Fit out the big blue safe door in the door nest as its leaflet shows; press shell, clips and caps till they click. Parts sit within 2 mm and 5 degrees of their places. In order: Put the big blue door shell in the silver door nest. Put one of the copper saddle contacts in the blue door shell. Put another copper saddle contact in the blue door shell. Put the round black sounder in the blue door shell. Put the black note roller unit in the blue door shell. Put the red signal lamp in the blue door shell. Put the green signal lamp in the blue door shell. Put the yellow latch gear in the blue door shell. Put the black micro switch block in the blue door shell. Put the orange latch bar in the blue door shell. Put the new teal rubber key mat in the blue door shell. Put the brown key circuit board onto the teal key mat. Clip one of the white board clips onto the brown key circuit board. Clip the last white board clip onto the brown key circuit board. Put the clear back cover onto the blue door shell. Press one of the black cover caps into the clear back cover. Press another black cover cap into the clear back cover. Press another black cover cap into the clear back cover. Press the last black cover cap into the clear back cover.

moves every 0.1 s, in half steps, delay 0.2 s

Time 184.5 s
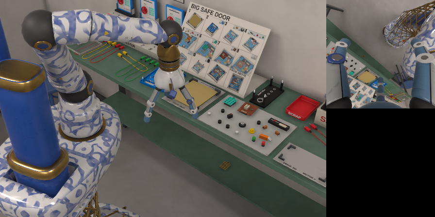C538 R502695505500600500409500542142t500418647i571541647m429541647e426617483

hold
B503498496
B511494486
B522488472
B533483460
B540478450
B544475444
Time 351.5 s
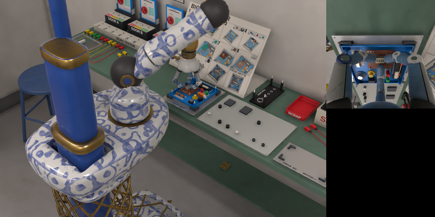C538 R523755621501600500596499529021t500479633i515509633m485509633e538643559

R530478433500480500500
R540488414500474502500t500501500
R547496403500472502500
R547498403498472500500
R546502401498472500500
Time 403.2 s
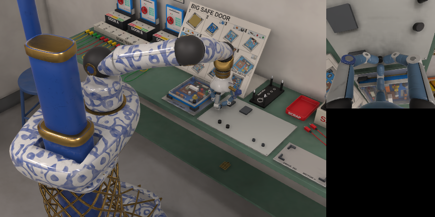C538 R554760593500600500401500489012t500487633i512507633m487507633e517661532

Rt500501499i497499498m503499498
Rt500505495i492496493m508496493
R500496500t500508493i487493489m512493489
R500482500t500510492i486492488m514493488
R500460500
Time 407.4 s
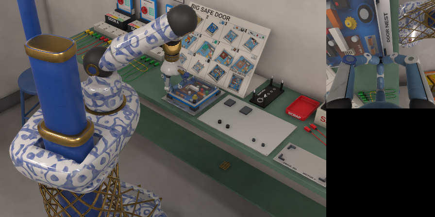C538 R506752612500600500401500488008t500489632i511506633m489505633e513643546

R500512502
R500512502
hold
R500512502i486492490m514493490
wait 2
R500500502t500507496i490495494m510495494
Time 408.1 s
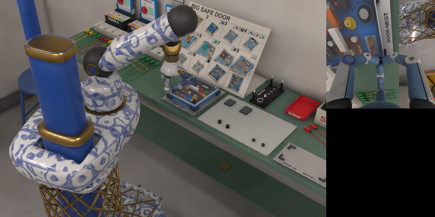C538 R506753611500600500401500488008t500488631i511506632m489505632e513643546

Rt500502499i497498498m503498498
R500500502500500502500t500499500i500500499m499500500
Rt500498500i501501500m499501500
R502496500t500497500i502502500m498501500
R505490494t500497500i502502500m497502500
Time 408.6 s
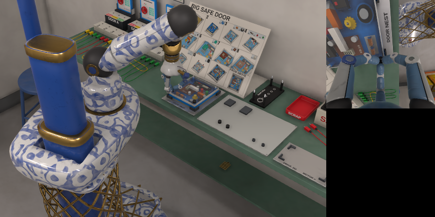C538 R506753612500600500401500488008t500488632i511506632m490505632e513643546

R520486480t500494500i505503500m494504500
R538486464t500494500i505503500
R559490446
R572494432
R581498423i501501501
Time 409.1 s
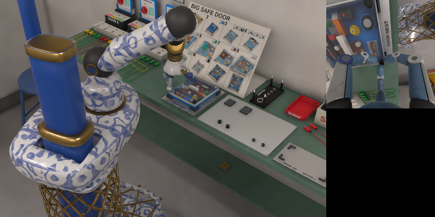C538 R511750607499600500401499488022t500481632i516509632m484509632e510642537

R588500418t500500501
R588500416498500498500m499501500
R588500416
R588502418
R586508419
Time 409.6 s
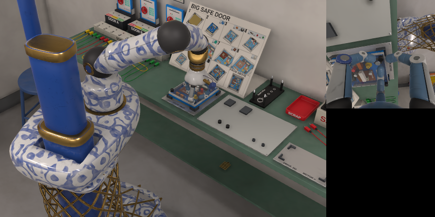C538 R531750588499600500401499488025t500480633i518510633m483510632e505646523

R568520435
R547532455
R525534479
R509528493
R502516500
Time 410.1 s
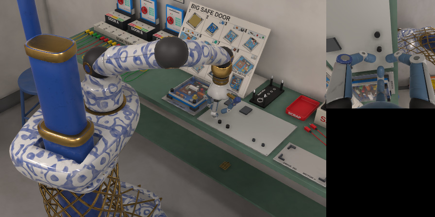C538 R550753570499600500401499488025t500480633i518511633m482511632e504653515

hold
hold
hold
R500510500t500505500i495497500m504498500
R500518500
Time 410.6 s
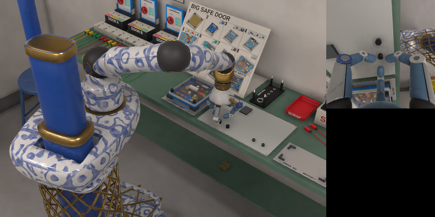C538 R551757569500600500401500488025t500480633i518511633m482511632e506656515

R500518500t500505500
R500512500t500504500i495497500m504497500
Rt500504500i495497500m504497500
Rt500504500i495497500m504497500
Rt500505500i495497500m504498500
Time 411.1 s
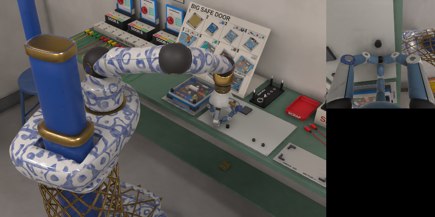C538 R551761569499600500401499488013t500486633i512507633m487508633e507658515

Rt500500499i500499499m504498500
Rt500502498i497498497m503499498
Rt500504496i494496494m505497495
R500494500t500505497i493496495m505497495
R500482500t500505497i492496495m506496495
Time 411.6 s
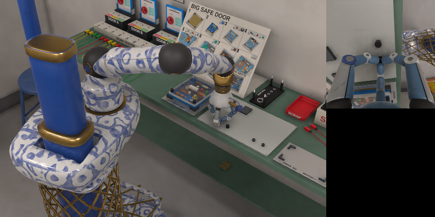C538 R551761569500600500401500488008t500488633i510506633m490506633e507658515

R500460500t500506497m507496495
R500442504t500506496i491495494
R493434525t500507496i491494493m508495494
R484436551t500507495i490494492m509494493
R475458578i489493492m510494492
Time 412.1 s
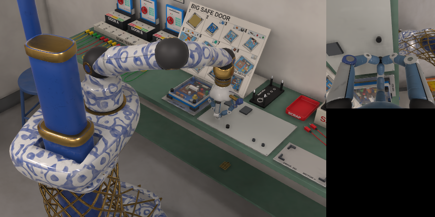C538 R551752570500600500401500488008t500488633i510506633m489506633e504653515

R469482595t500508495i488493491
R468496603t500509494m511493491
R466498605i487493490
R466500603
R466500603
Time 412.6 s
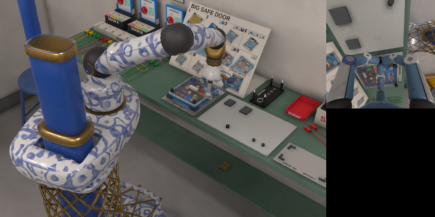C538 R544744592500600499401500488008t500488633i510506633m489506633e508648526

R468500603
R468500603
R466500605
R466502603t500507495i489494492m510494492
R472510587
